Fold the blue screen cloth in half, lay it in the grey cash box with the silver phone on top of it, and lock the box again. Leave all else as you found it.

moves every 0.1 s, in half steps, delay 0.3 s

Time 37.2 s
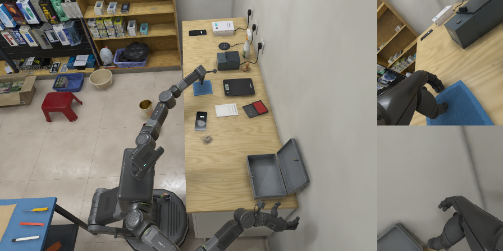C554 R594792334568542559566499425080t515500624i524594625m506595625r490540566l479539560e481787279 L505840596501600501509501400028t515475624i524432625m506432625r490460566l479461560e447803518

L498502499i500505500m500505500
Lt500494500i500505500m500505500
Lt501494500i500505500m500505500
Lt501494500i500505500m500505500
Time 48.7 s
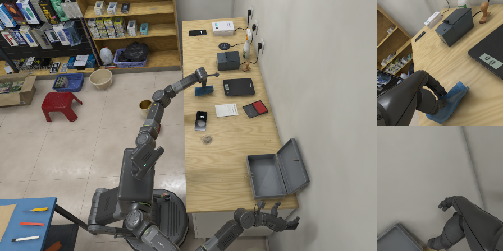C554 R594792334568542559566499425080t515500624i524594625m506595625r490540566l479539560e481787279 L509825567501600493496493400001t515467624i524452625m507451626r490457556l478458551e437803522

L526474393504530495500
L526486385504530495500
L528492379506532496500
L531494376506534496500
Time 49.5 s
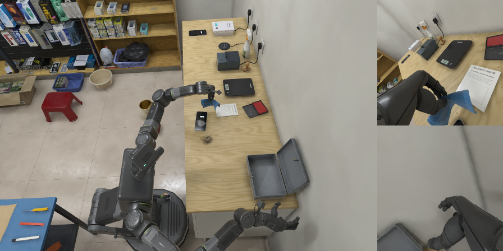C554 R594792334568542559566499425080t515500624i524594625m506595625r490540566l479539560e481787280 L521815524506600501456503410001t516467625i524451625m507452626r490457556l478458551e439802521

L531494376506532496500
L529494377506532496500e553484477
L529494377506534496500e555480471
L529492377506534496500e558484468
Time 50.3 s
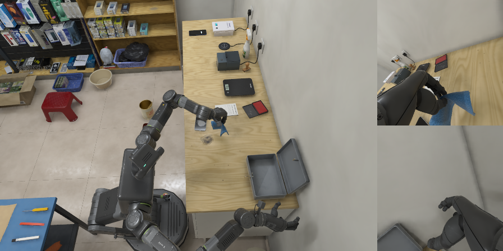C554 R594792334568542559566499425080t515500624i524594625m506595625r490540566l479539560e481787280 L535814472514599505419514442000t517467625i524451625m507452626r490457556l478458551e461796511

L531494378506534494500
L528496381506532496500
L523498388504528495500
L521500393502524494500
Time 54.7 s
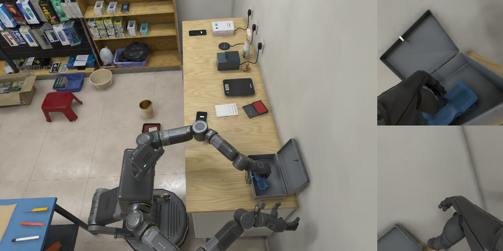C554 R594792333568542560566500425080t515500624i524594625m506595625r490540566l479539560e481787279 L591836398526597502403526495000t517467625i524451625m507453625r490457556l478458551e499802454

Lt499487496i498503499m499503498r500501502l500500501
Lt498496499i500493501m500492500r500501503l501502505
Lt498503500i499490500m500484501r500502508
L499498504500500500500t498504500i500486500m500484500r500501505l501502507
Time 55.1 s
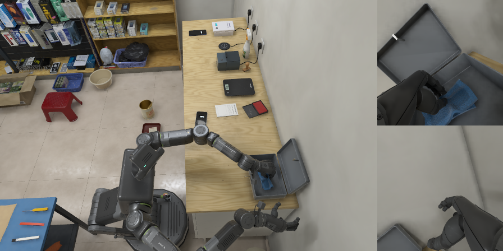C554 R594792333568542560566500425080t515500624i524594625m506595625r490540566l479539560e481787279 L596837398526597501404526495000t517467625i524450625m506453625r490458556l478458551e500803449

Lt498506500i500488499m500488499
Lt499505500i500494500m500496499r500500502l500500502
Lt499504500i500499500r500500502l500500501
Lr500500502
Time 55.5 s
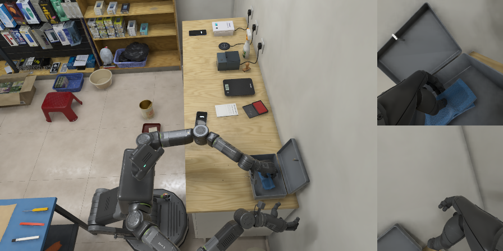C554 R594792333568542560566500425080t515500624i524594625m506595625r490540566l479539560e481787279 L596837398526597501404526495017t515469624i524437625m506436625r490459563l479461558e500803449

Lt500499500i500499500m500499500r500500502
Lt501493499i500502500m500501500r500500501l500500499
Lt501488498i499504499m500504499r500500498l500500498
Lt502484496i499507498m500507498r500500497l501500497
hold
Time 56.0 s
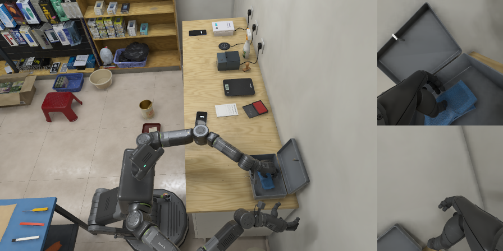C554 R594792333568542560566500425080t515500624i524594625m506595625r490540566l479539560e481787279 L596837398526597501404526495021t515471624i524435625m506435625r490459565l479461559e500803449

Lt500496499m500502500r500500497l501499497
Lt500501500i500501500r500500497
L496496501t500502501i500500501m500500501r500500498l500500498
L496488501t499506502i500497501m500497501r500500501l501500501
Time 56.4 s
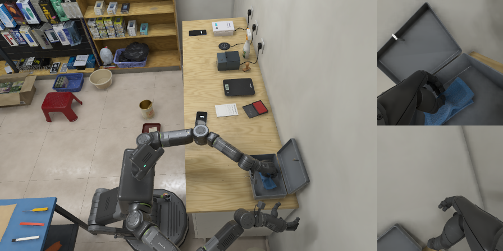C554 R594792333568542560566500425080t515500624i524594625m506595625r490540566l479539560e481787279 L596837398526597501404526495003t516458621i523440624m506440623r490460563l479461557e500803449

L493476502t499513502i501492501m500492501r500500503l500500502
L489460501t499517502i501489501m500489501r500500504l500500502
L483448501t500507501i501498500m500498500r500500504l500500502
L472434504t500507500i500496500m500496500r500500502l500500502
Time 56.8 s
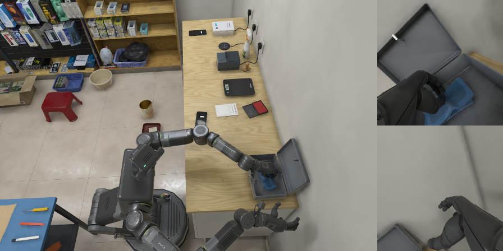C554 R594792333568542560566500425080t515500624i524594625m506595625r490540566l479539560e481787279 L596836398526597502404526495008t516462623i523439625m507439625r490460561l479460555e500802450

L460428508t500509500i500493500m500493500r500500502
L448432525499502502500t500515500i500486500m500486500l500500502
L437450547499502504500t500518500i500483500m500483500
L426472573500502506500t500518500i500482500m500482500
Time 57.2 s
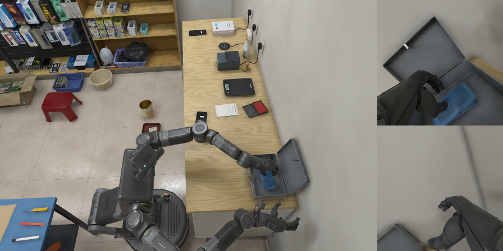C554 R594792333568542560566500425080t515500624i524594625m506595625r490540566l479539560e481787279 L592825398526597502404526495028t515474624i524432625m507431625r490460565l479460558e499796453

L420490592499504508500t500518500i500483500m500483500
L417498602499504508500i500488500
L419500602499504508500
L417502602501506511500
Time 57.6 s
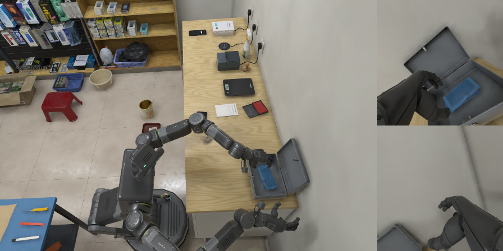C554 R594792333568542560566500425080t515500624i524594625m506595625r490540566l479539560e481787279 L578816409524597501403524497069t515495624i524411626m507411625r490460566l479461559e493793472

L417502604501506511500
L417500602501504509500
L417500602499504508500
L417500604499504508500
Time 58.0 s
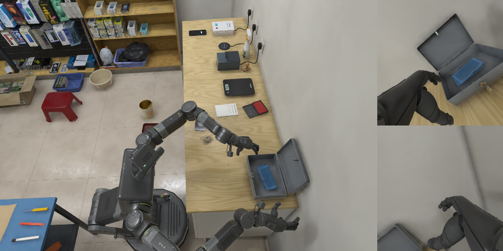C554 R594792334568542560566500425080t515500624i524594625m506595625r490540566l479539560e481787279 L560817430518598500402518500087t515505624i524402626m507403625r490460566l479461559e480795494

L417502604501504511500
L417502602501504511500
L420502600499506508500
L420504598499506508500
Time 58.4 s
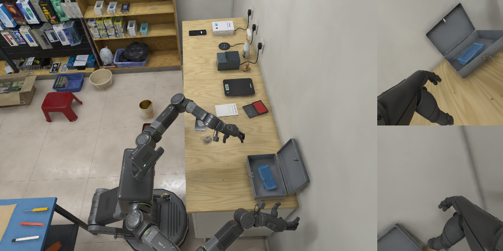C554 R594792334568542560566500425080t515500624i524594625m506595625r490540566l479539560e481787279 L543817451513599500401513503087t515505624i524402626m507403625r490460566l479461559e461798511

L421506595501504509500
L428512588
L432518581501502504500
L435524578501502504500
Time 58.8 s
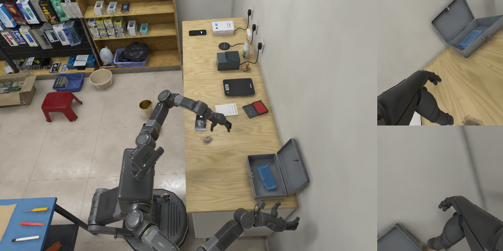C554 R594792334568542560566499425080t515500624i524594625m506595625r490540566l479539560e481787280 L526818472507600499400507507087t515505624i524402626m507403625r490460566l479461559e439803521

L436526576501502504500
L439526573501502504500
L446522565
L459516548e449516496
